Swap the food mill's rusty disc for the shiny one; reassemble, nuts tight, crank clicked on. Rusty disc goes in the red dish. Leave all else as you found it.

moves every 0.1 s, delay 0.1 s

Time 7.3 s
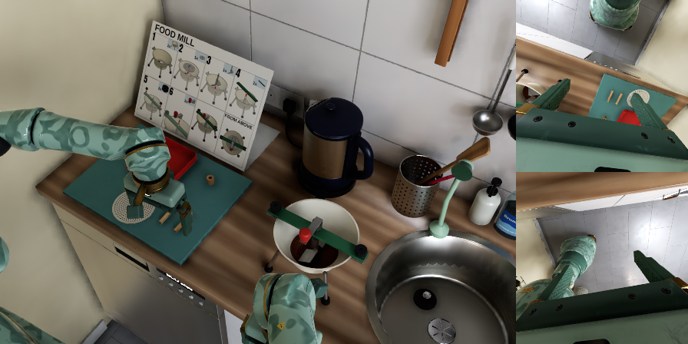C550 R505731335500600500589500455110e508663264 L446734410500600500411500546110e374676418

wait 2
R500499500501502500500
R501499501501506501500
R502500503502509502500
R503500504503512503500
R504499504503516503500e504511496
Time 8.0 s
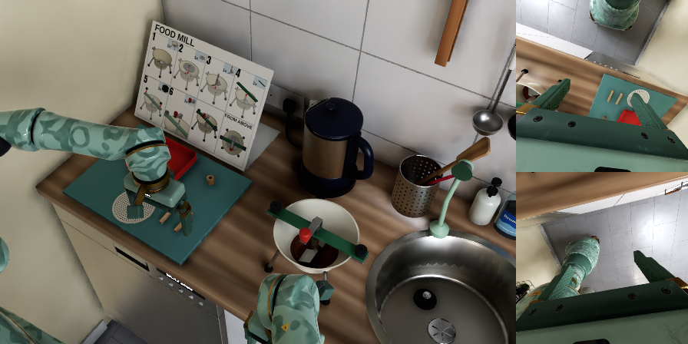C550 R506731336498600502584503446110e509664264 L447734410500600500411500546110e374676418

R504499505504520504500e505514496 L499499499
R505499507504523505500e505515495
R505499508504525507500e505515496
R506499510504528509500e507520496
R507500511504531510500e507521497
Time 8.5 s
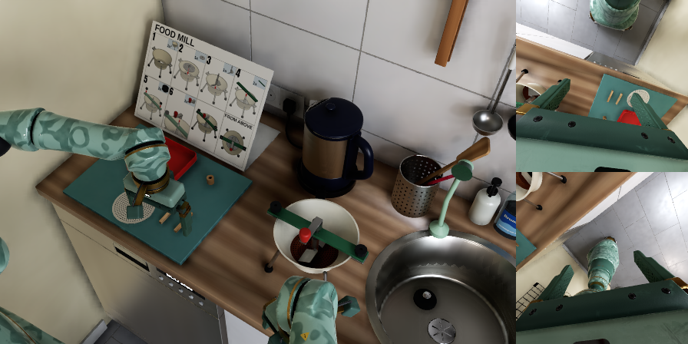C550 R508731340490599511554515417110e511671261 L446734410500600500411500546110e374676418

R507501512503533511500e507522498
R506500513503534513500e507524499
R506500515502536515500e508526501
R506501517500538518500e509526505
R505501518499538520500e508526506
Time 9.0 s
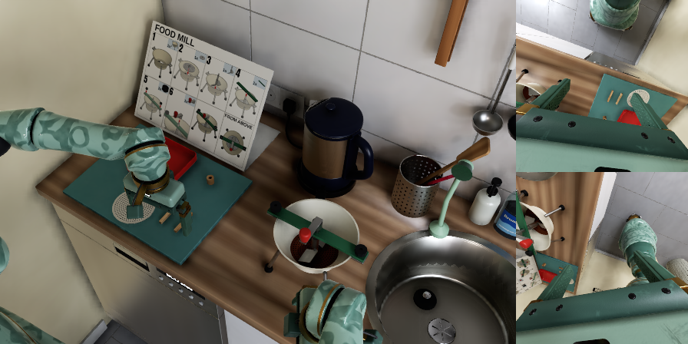C550 R512731347479594526488524404110e515683261 L446734410500600500411500546110e374676418

R504501520497538521500e508526508
R503501522495538523500e509526513
R501501524494538524500
R499500526492537525500e508526517
R498500528490536527500e508524521
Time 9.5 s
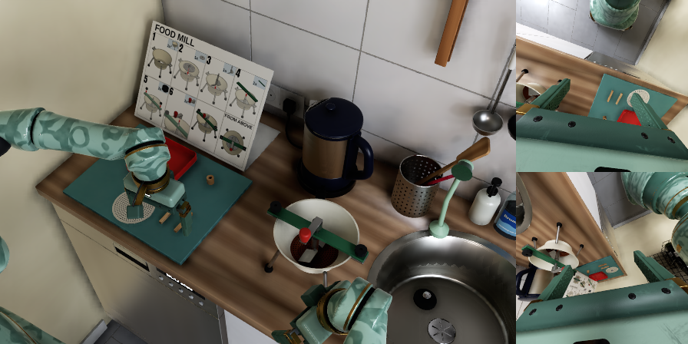C550 R514732359464585539422496437110e520698267 L446734410500600500411500546110e374676418

R496499530488534528500e507522524
R494498531486533528500e506520526
R492497532484532528500e505517528
R490496532483529527500e504514529
R488495533481528527500e504509533
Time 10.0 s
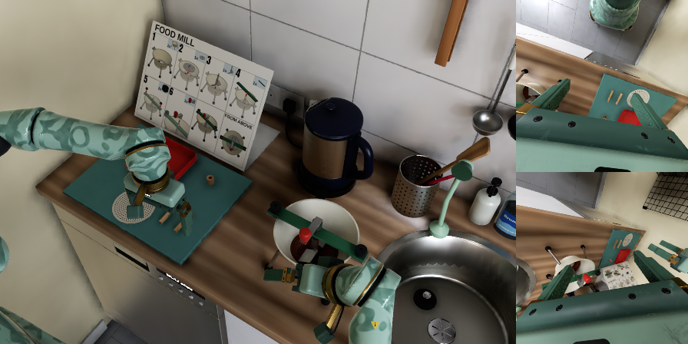C550 R511731376449573545418443499110e523710281 L446734410500600500411500546110e374676418

R487494533480527526500e503506533
R485492532479525524500e501505533
R483491531478523522500e500502534
R482491530478522521500e499500533
R481491528478520520500e498498531
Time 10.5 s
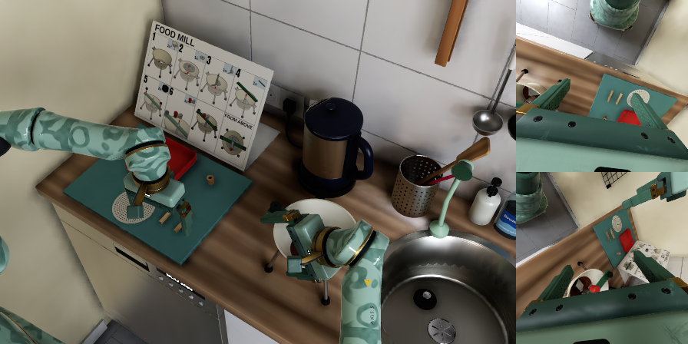C550 R503728393439566544462427557110e524713299 L446734410500600500411500546110e374676418

R481489527478519518500e496497531
R481489526478518516500e495495530
R481489523479517514500e495493528
R481490521479516513500e495492526
R482490520481515511500e494492524
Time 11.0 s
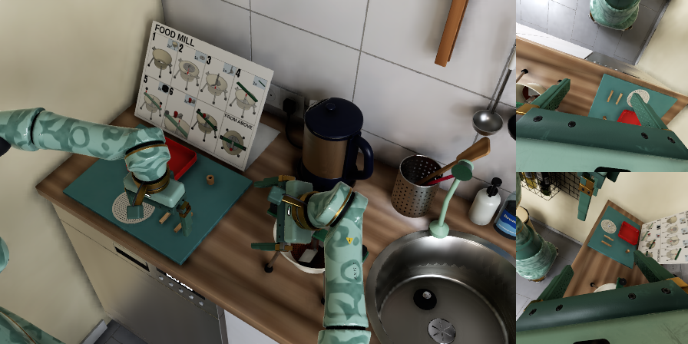C550 R493722407433563539507453588110e522711316 L446734410500600500411500546110e374676418

R483490518483514509500e494491522
R485490515484512508500e494490519
R486492512486511507500e495490517
R488492511488510505500
R489493509489508504500
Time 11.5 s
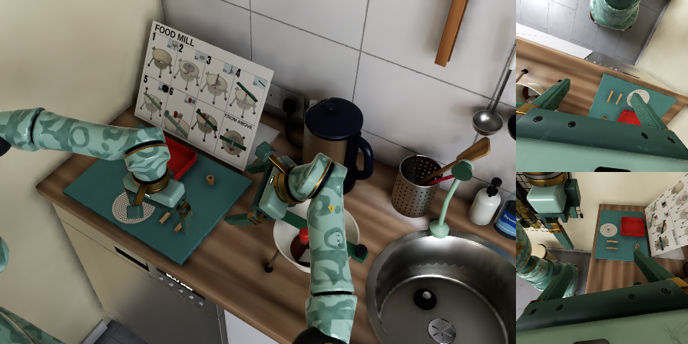C550 R484718416432565535534485593110e519706327 L446734410500600500411500546110e374676418

R491494507491506503500
R493496505494505503500
R495497504496504502500
R498498502497502501500
R499498500499501500500
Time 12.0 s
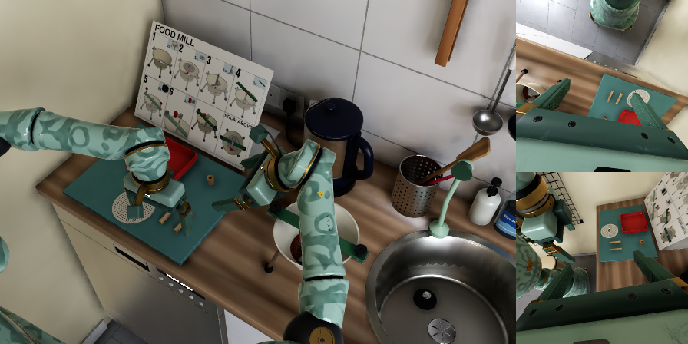C550 R481715420433566533544500590110e517703332 L446734410500600500411500546110e374676418

hold
hold
hold
R510500494 L501498502500489500496
R519501490500500500472 L502497504500476500487
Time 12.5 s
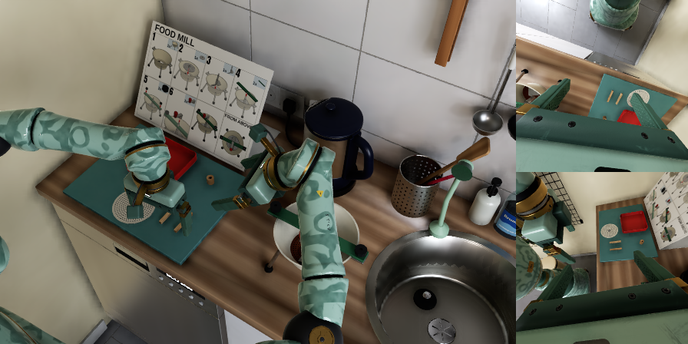C550 R481715419433566533544500590110e517703333 L446734410500600500410500545108e374676418

R516506491 L504495506500463500500
R507512495500500500460 L504494508500454500492
R496515501500500500464 L504494509501449500500
R489517505500500500460 L504493509501447500491
R487517506500500500468 L505493508500447500500
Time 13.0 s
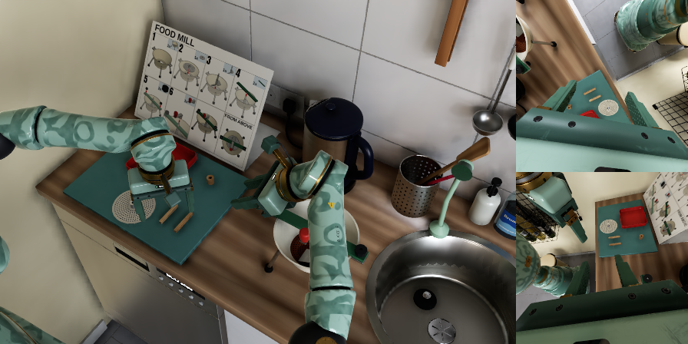C550 R485721417433566534545500590031e518705329 L449731415500600500405500467080e376676417

R489516505500500500483 L505493508500448500491
R491512503 L505493509501447500500
R494508502 L505493509501447499492e506505499
R497504501 L504493508500447499500
L504494509500447500491
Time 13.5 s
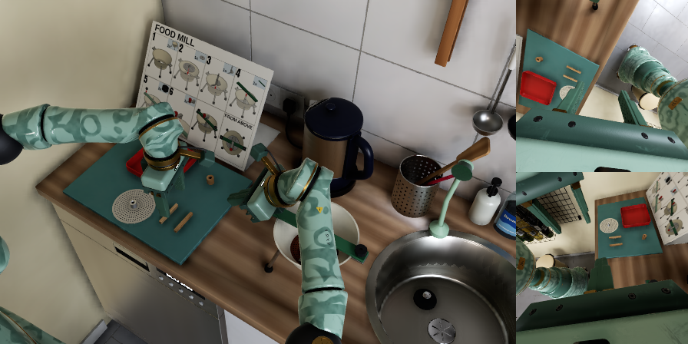C550 R481728419432566533544500590000e517709330 L452728419500600500476500403063e379677416

L505494509501447500500
L505493509501447500492
L504493508500449500500
L504494508500452500496
L504495506501462500500
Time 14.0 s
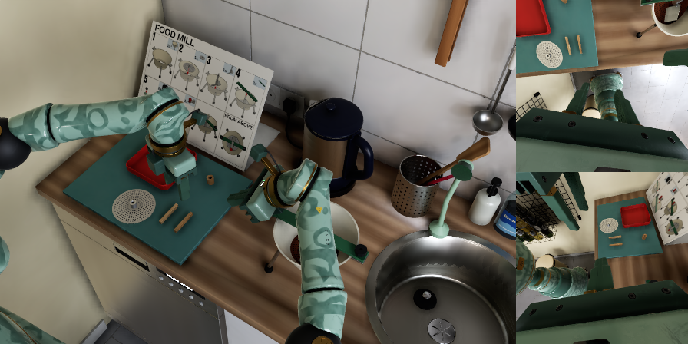C550 R480728419433566534544500590000e517709331 L454724424500600499567500426042e383678414

L503496504501473500500
L501498502500486500500
L499499500500496500500
hold
hold
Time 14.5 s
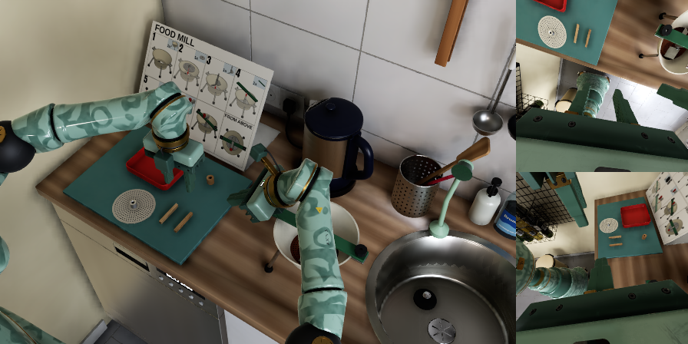C550 R481728419433566534544500590000e517709331 L455723426500600500588500453042e385678412

hold
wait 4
B501499500
B503496499
B506491497
B510486495
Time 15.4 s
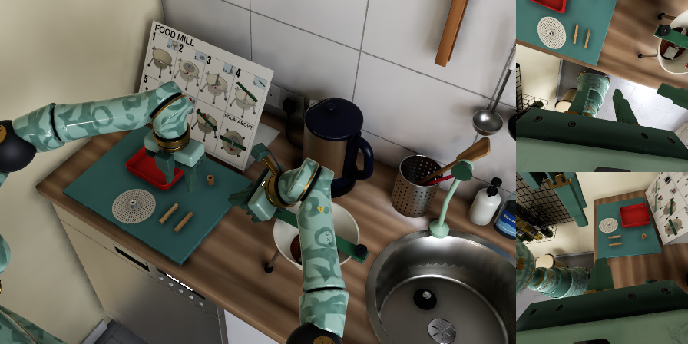C550 R482728419433566534545500589000e518709331 L456723426500600500588500453042e386678412

L502500499 B513481493
R501500500 B515477492
B518474491
B521470490
B522468490
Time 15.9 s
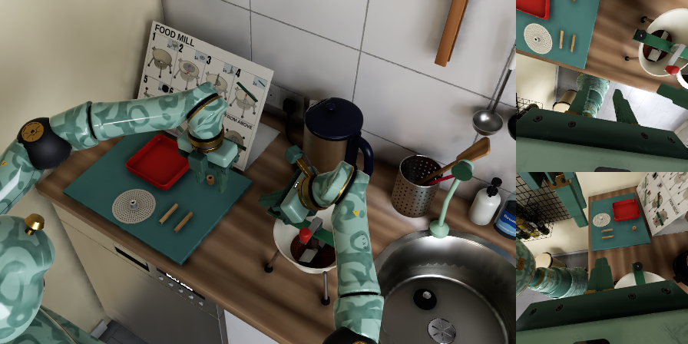C550 R499727418434566536547500588000e531709329 L474723426500600500587500450042e401678414

B522467489
B523466488
B523466489
B523467489
B522468489
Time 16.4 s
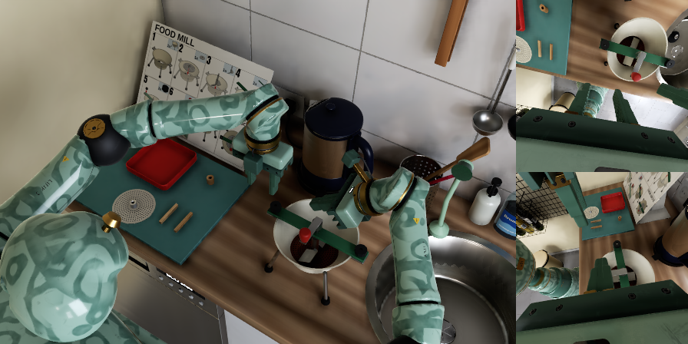C550 R525728416435566538551500586000e553709325 L501723425500600500584500446042e427678416

B520470490
B518473491
B517476492
B514480494
B511485495
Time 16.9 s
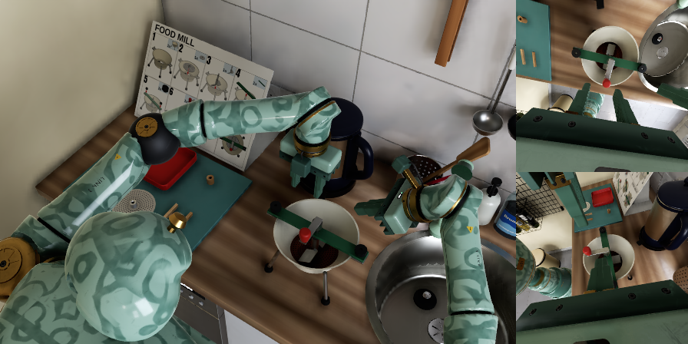C550 R547728413436566541554500584000e572709321 L522723423500600500583500444042e449678416

B507490496
B503495498
hold
hold
hold
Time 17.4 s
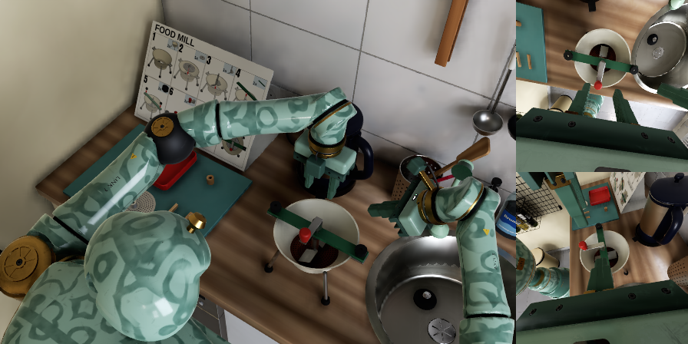C550 R552728412437566541555500584000e578709320 L528723422500600500582500443042e456678416

hold
hold
hold
hold
R500503500 L500503500
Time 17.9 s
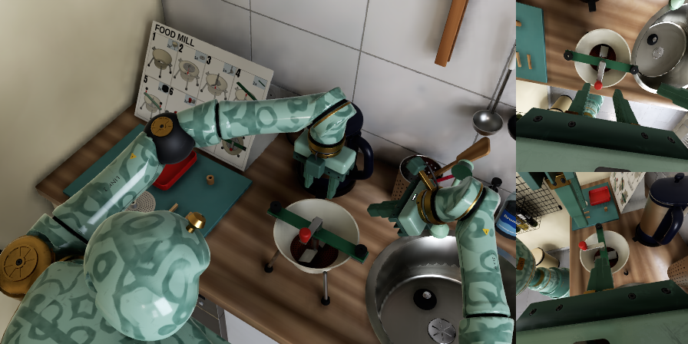C550 R552728413437566541555500584000e578709320 L528723422500600500582500443042e456678416

R500510500e502509500 L500510500e500505501
R500519500e503518500 L500518500e500511502
R500525500e504523500 L500524501e499516504
R500525501500500500500e504524500 L500526501e499517505
R500523500e504524500 L499524500e499517505
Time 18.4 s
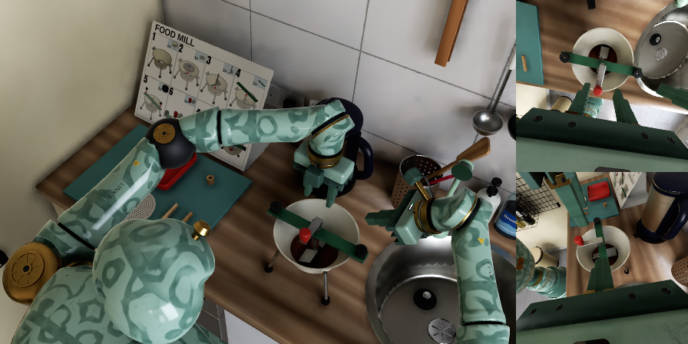C550 R552737413437566541554500584000e579716320 L528732422500600500582500443042e456682418

R499520499e504523500 L499520499e499516505
R499516499e504520499 L499515499e499513504
R499508499e504513500 L499508499e499507502
L499501499
hold
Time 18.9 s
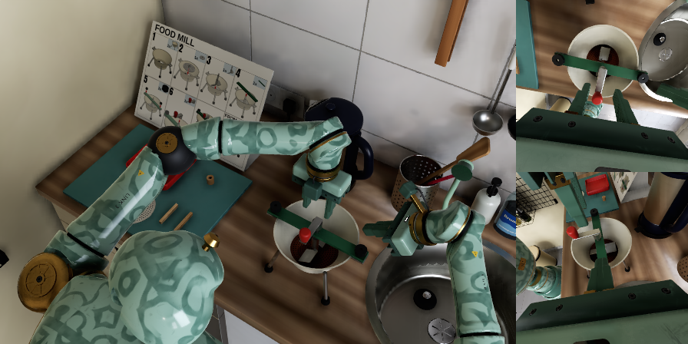C550 R552745413437566541555500584000e581727320 L528741422500600500582500443042e455690420

hold
hold
R498502501 L500502500
R489507505 L499512499
R479514510 L497523497500499500500
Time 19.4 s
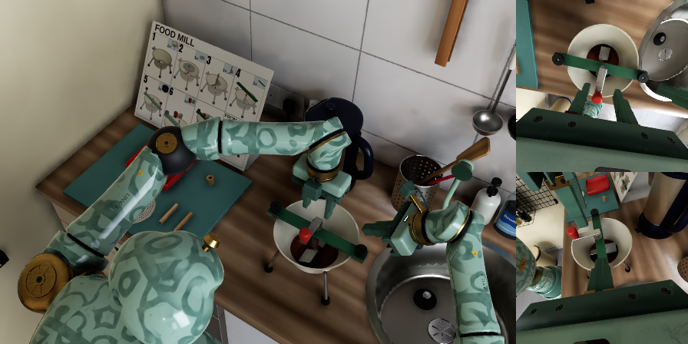C550 R551746413437566541555500584000e581727320 L528741422500600500582500443042e455690420

R471520516 L496532497
R469523517 L496535499
R471526515 L498530499
R479526511 L499519499
R488523505 L500509499
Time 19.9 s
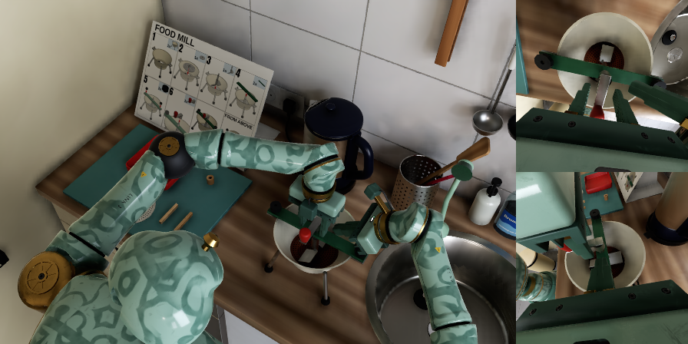C550 R536758421437566541554500584000e578734327 L526757421500600500583500444042e454698424

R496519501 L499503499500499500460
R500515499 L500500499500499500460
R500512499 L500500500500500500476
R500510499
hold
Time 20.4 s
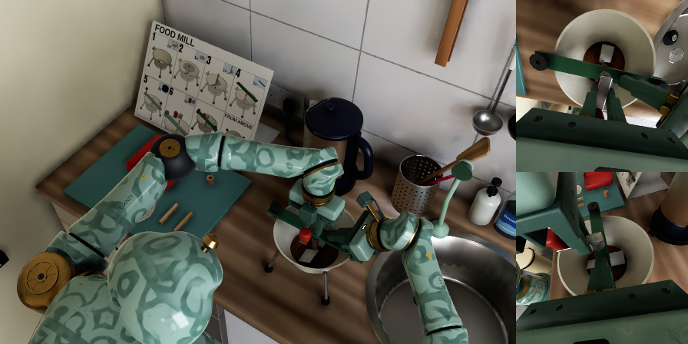C550 R534764422436565542554499584000e576738327 L526759421500600500583500444017e454699425

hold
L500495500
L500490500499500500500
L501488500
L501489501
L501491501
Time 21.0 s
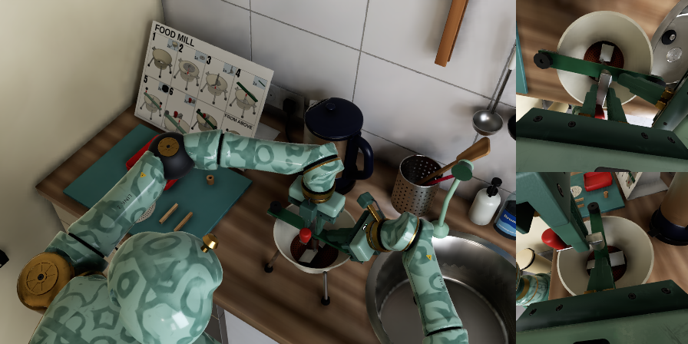C550 R535764422436564542554499584000e576739327 L526756421500600499583500444018e454698424

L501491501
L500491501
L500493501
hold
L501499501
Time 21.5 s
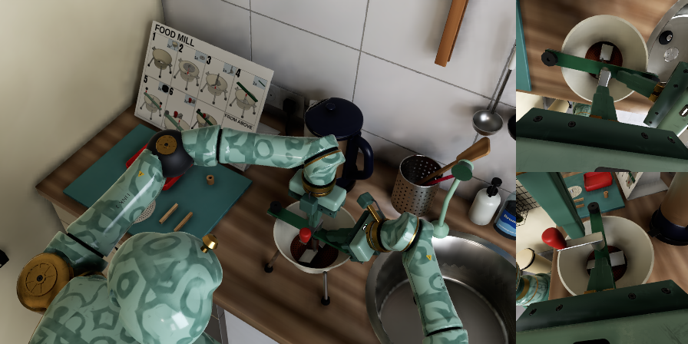C550 R535764422436564542554499584000e576739327 L526751421500600499583500444000e454695423

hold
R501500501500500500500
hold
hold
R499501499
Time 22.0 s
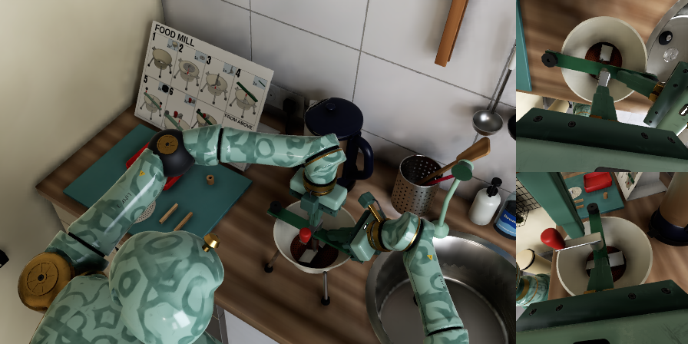C550 R535764422436564543555499584000e576739327 L527751422500600499583500444000e454695423

hold
L500500500500500500540
L500501500500500500540
L500500500500500500539
hold
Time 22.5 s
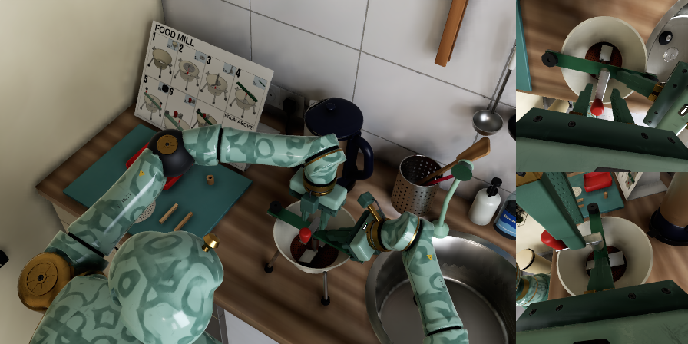C550 R535764422436564542555499584000e576739327 L526751421500600499583500444042e454695423

hold
L499507499
L499516499
L499520499501500500500
L499518500
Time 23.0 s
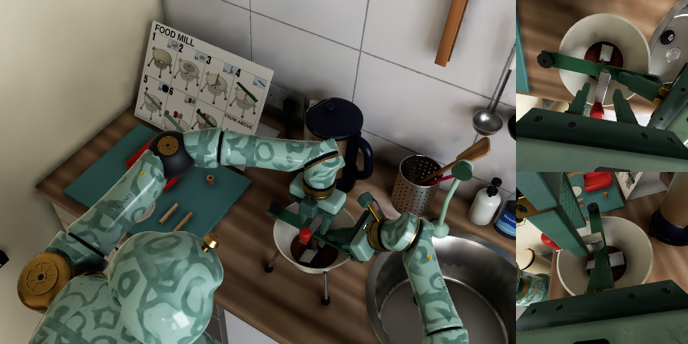C550 R535764422436564542555499584000e576739327 L526755421500600499583500444042e454697424

L499513500
L499506499
hold
L500500500
L500500500500500500460
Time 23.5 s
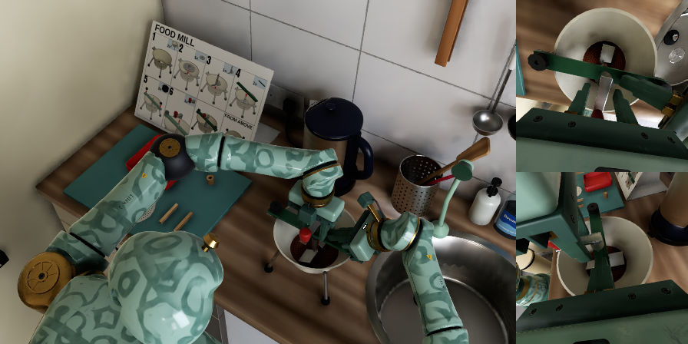C550 R535764422436564542555499584000e576739327 L526760421500600500583500444042e454700425

L500500500500500500460
L500500500500500500476
hold
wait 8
L500495501
L501490501499500501500
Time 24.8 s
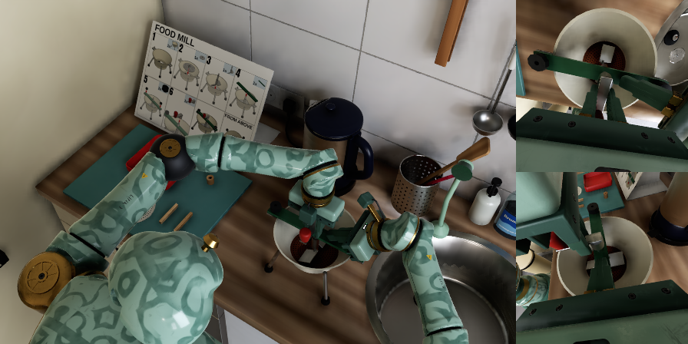C550 R535764422436564542555499584000e576739327 L526760421500600500583500444017e454700425

L501487500
L500489499
L500493500
hold
hold
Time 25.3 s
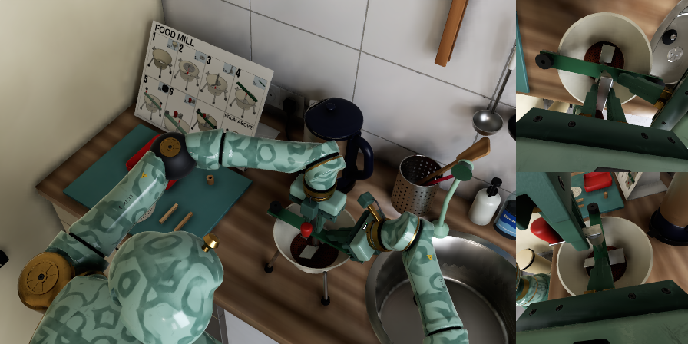C550 R535764422436564542555499584000e576739327 L526755421499600499583500444017e455697424

hold
L500491500
L500485500
L499489499
L499497499
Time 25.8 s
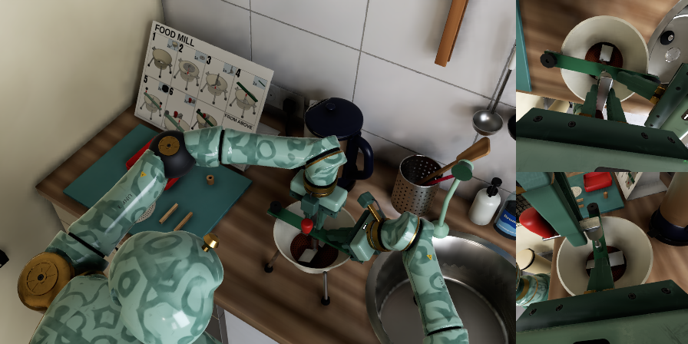C550 R535764422436564542554499584000e576739327 L527752422499600499583500444017e455696423

hold
hold
R507490494 L492499512502500499500
R515480489499501499510 L483499526504500497500
R522475487494508493500 L472499540506500496500
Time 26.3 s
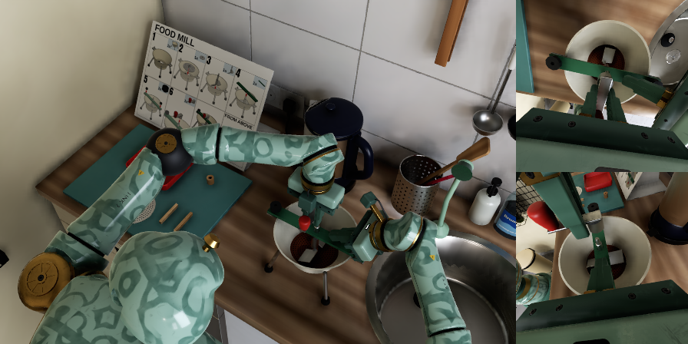C550 R537761420436564542555499584000e577738326 L524752425500600501583501444017e453695424

R524478486487517485521 L465500550507501495500
R520489488479525480500 L462499555508501494500
R516499490472530478513 L461500557509500494500
R513503491468532479500 L462506555509500495500
R511502491468530483507 L466514550508501495500
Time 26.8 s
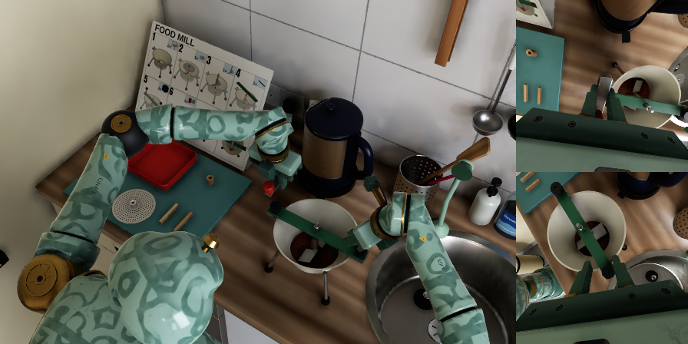C550 R548755414477592532584502555037e580721326 L506752453511598516583500444017e430694436

R508501491474524488500 L475529537506501497500
R505500492481518492500 L484542523504500498500
R502500495489510496500 L493549509
L498550502
L500550499
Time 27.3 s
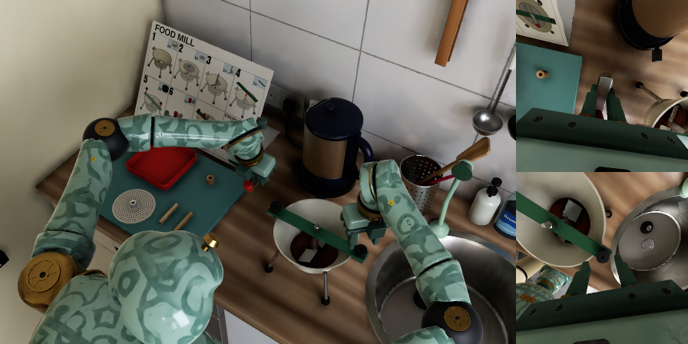C550 R551756411499600502597501523044e572707340 L496772468515596523582501443017e417705442

L500550498
L500544499
L500537499
L500526499
L500515498
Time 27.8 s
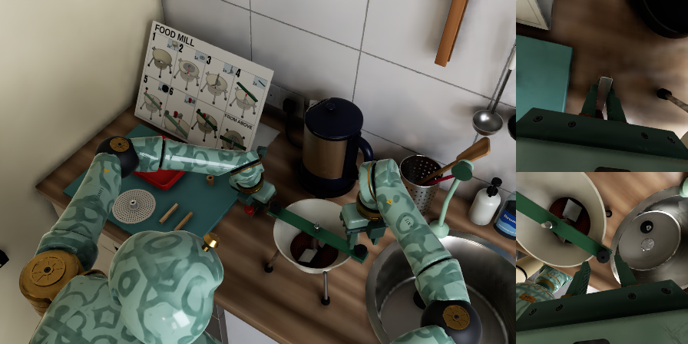C550 R551756411499600502597501523044e572707340 L496796468515596523582501443017e420719442

L500507499
L499503499
hold
hold
L499503499500500501521
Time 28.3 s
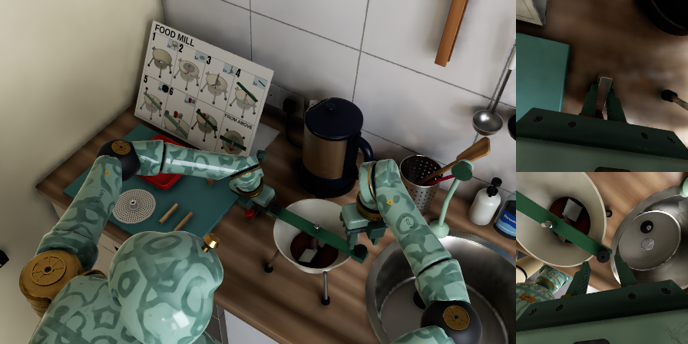C550 R551756411499600502597501523044e572707340 L496797468516596523582500443017e420721442

hold
hold
hold
L502501497
L502490498
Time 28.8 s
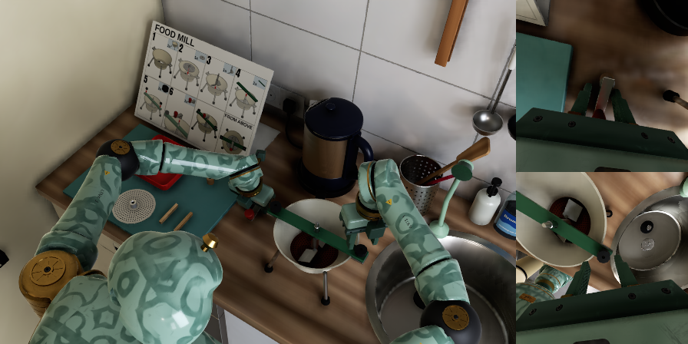C550 R551756411499600502597501523044e572707340 L496797468515596523582501443037e420721442

L502474498
L500458499
L499449499
L500445500500501500500
L501446499500504500500
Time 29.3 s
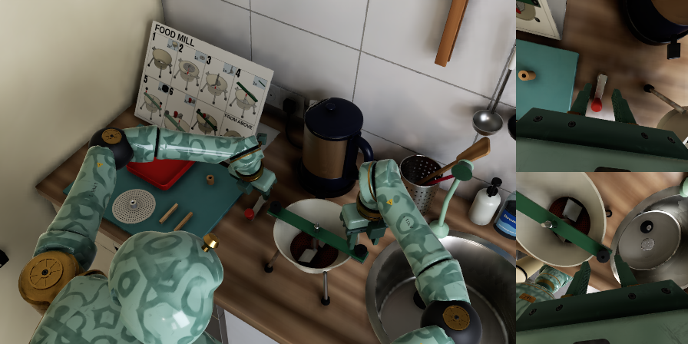C550 R551756411499600502597501523044e572707340 L496779467516596524582501443038e418712442

L503449494498516501500
L505455489497530502500
L506472486497541503500
L506490484497548504503
L506498483498552505500
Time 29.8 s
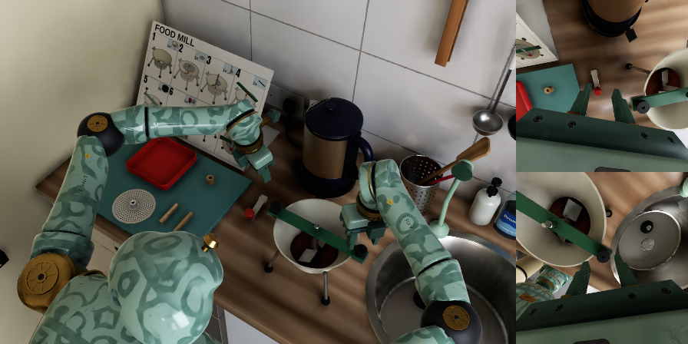C550 R551756411499600502597501523044e572707340 L498758463521597511545501411038e416700441

L506500483499552505500
L505499483500552504500
L504499483501552504500
L504499484501552504500
L504500485502552504500
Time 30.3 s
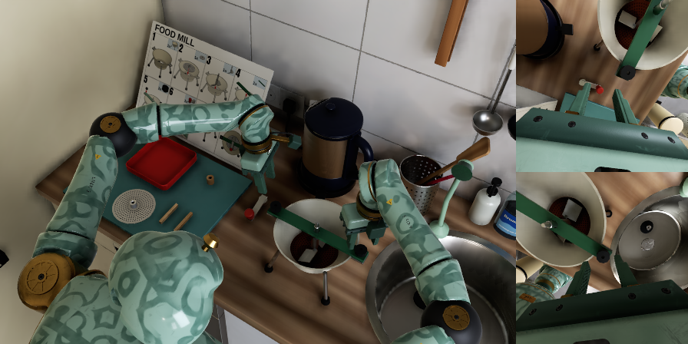C550 R551756411499600502597501523044e572707340 L501758454514599493451501413041e422699439

L505499486503552503500
L505499486504551503503
L504499486505551502500
L504499487505551501500
L505499488504550500500
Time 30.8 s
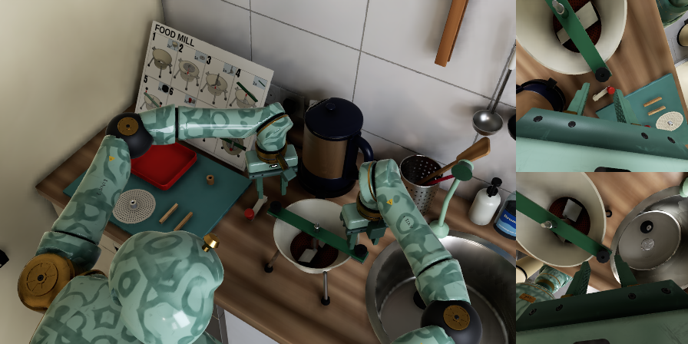C550 R551756411499600502597501523044e572707340 L504758446501600494400500491044e432696436

L506499488504546500500
L504499490503537499500
L503499494502526499500
L501499497501514499500
hold
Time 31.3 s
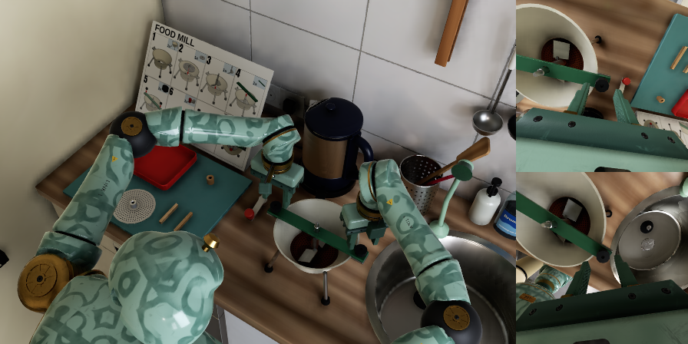C550 R551756411499600502597501523044e572707340 L506757442500600500417500556044e435693434

hold
R501510499499502500500 L499508499
R501520499498505499500 L499516498500499501500
R501522500498504499500 L499517499
R500516500 L499513499500499500500
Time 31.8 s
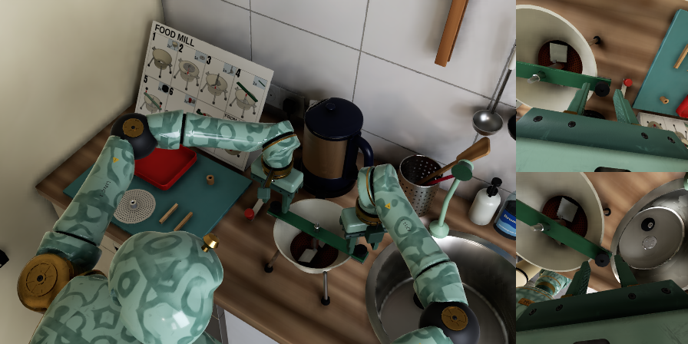C550 R552762411499600500598500519044e572709341 L506762441499600500417499556044e435695435

R499509500 L499507499
hold
L500500500
R500499499500500500460 L500500500500500500460
R500500499500500500460 L500500500500500500460
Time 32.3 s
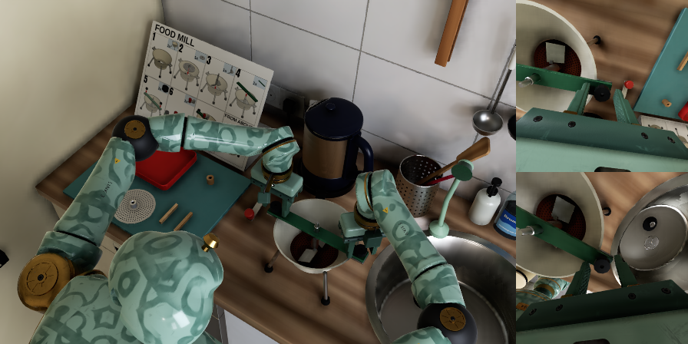C550 R552765411500600500598500518044e572712341 L506765441500600500417500556041e435697435

R500500500500500500468 L500499499500500500473
hold
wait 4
R500500500501475500500 L499499499500475500500
R500499500501450500500 L499499499500450500500
R500499500501441500500 L499499499500441500500
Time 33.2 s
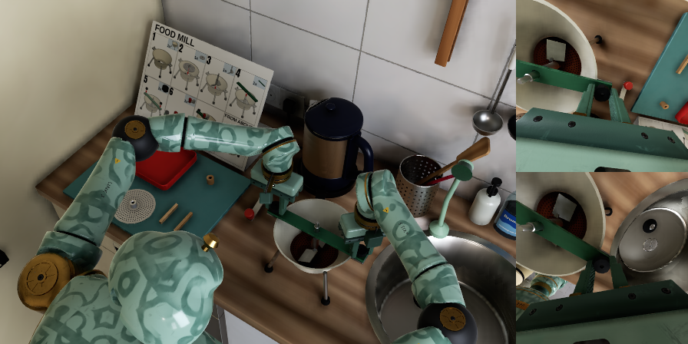C550 R552765411499600500595501532027e572711341 L506765441500600500410500544026e435697435

R500499500501441500500 L499499499501440500500
R500499500501440500500 L499499499501439500500
R499499500502440500500 L499499499500440500500
R499499500502441500500 L499499499500440500500
R499499500502440500500 L499499499501439500500
